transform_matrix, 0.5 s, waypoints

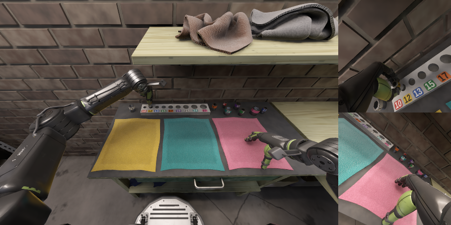R 314 -355 836, 0 0 -100, 100 0 0, 96, tips 15 -12 123, 21 106 124, 4 106 125, -13 107 122, -28 104 102. L 604 110 863, 0 0 -100, -100 0 0, 11, tips 14 -32 124, 24 -57 125, 6 -58 125, -10 -43 56, -22 -42 51. Base. Head 0 45. Camera 103 -1 1277, 71 0 -71, 0 -100 0
right matrix: -0.002 1.000 -0.004 0.314 1.000 0.002 0.003 -0.355 0.003 -0.004 -1.000 0.836; gripper: 0.096; thumb: 0.015 -0.012 0.123; index: 0.021 0.106 0.124; middle: 0.004 0.106 0.125; ring: -0.013 0.107 0.122; little: -0.028 0.104 0.102
left matrix: -0.003 -1.000 0.001 0.604 -1.000 0.003 0.004 0.110 -0.004 -0.001 -1.000 0.863; gripper: 0.011; thumb: 0.014 -0.032 0.124; index: 0.024 -0.057 0.125; middle: 0.006 -0.058 0.125; ring: -0.010 -0.043 0.056; little: -0.022 -0.042 0.051
base: 0.000 0.000 0.000
head: -0.001 0.786

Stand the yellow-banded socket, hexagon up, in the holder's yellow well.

right matrix: -0.002 1.000 -0.003 0.314 1.000 0.002 0.002 -0.355 0.002 -0.003 -1.000 0.836
left matrix: -0.003 -1.000 0.001 0.602 -1.000 0.003 0.004 0.109 -0.004 -0.001 -1.000 0.860; gripper: 0.000; thumb: 0.017 -0.046 0.119; index: 0.022 -0.048 0.122; middle: 0.006 -0.053 0.123; little: -0.021 -0.042 0.051
head: -0.003 0.785
